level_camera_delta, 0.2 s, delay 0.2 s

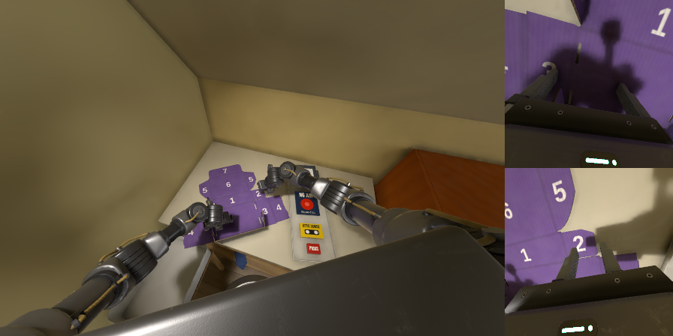R 67 822 503, -19 95 25, 95 12 27, 40. L -168 858 323, -6 98 20, 96 0 28, 110. Base. Camera 875, 0 78 63, 100 0 0

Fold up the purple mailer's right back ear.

R498512501500500500500 L500510501500500500500
